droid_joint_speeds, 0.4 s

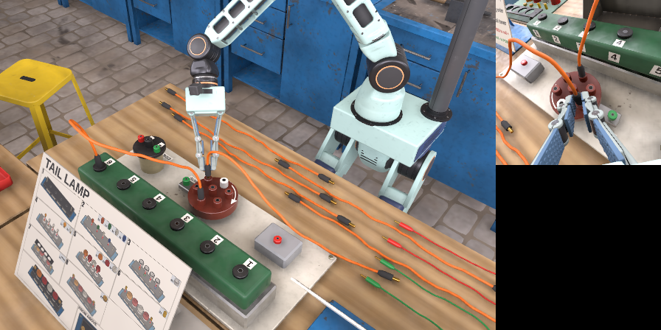R joints 55 32 18 102 47 54 -115, 544 -184 113, 50 50 -70, 71 -71 0, 14. Torso joints 303. Base. Camera 1143 438 905, -57 -47 -68, -65 76 2

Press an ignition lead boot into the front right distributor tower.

[0.00, 0.03, 0.00, 0.01, 0.01, -0.02, -0.03, 1.00, 0.000, 0.000, 0.000, 0.000]
